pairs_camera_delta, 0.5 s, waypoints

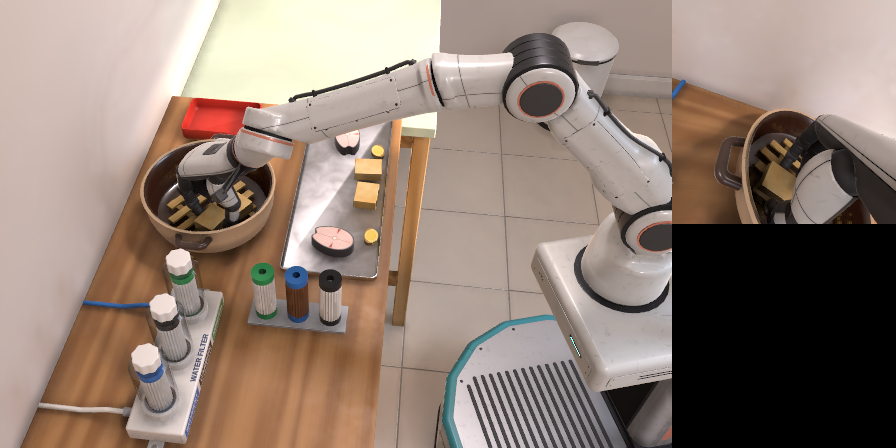R -233 -16 1365, -1 66 75, -84 -42 35, 31, tips 21 30 176, 22 103 178, 9 61 105, -14 57 94, -30 56 85. Base. Camera 1048, 1 -67 -74

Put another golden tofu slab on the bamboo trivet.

position x=+60 y=-63 z=-43 rotation rx=-0.8 ry=-2.9 rz=-6.0 grip=+3 thumb thumb_x=+0 thumb_y=-2 thumb_z=+0 index index_x=+0 index_y=+2 index_z=+0 middle middle_x=+0 middle_y=+0 middle_z=+0 ring ring_x=+0 ring_y=+0 ring_z=+0 little little_x=+0 little_y=+0 little_z=+0 | base forward=+0 left=+0 turn_left=+0.0
